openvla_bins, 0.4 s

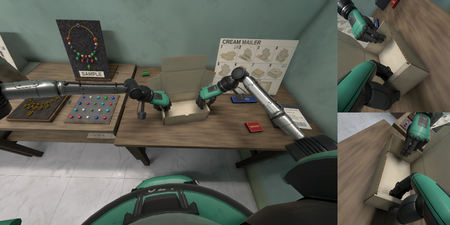R 188 -30 612, 0 59 81, -100 -3 2, 5, tips 9 34 124, 23 53 124, 7 55 125, -10 44 55, -22 42 51. L -37 -17 602, -5 37 93, -98 15 -11, 8, tips 15 -40 123, 23 -63 124, 7 -63 124, -10 -44 55, -22 -41 50. Base. Head -7 49. Camera 524, 1 -58 -81

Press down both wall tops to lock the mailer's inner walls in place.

128 128 128 128 128 128 0 128 128 128 128 128 128 128 128 128 128 128 128 128 128 128 129 131 133 128 128 128 0 128 129 129 128 128 128 127 127 128 128 128 128 128 128 128 128 128 128 128 128
